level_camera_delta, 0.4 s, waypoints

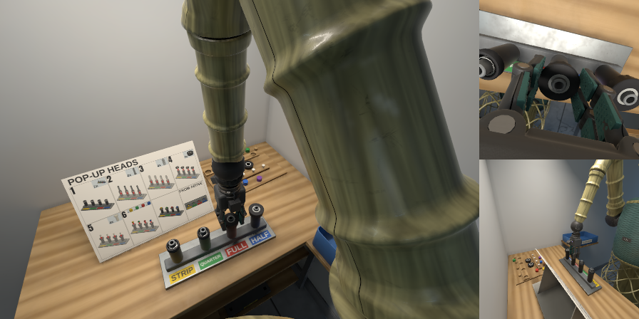R -28 576 412, 0 100 0, 93 0 38, 48. Base. Camera 712, 0 63 78, 100 0 0

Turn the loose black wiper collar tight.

R500500500500501500491 B500500500
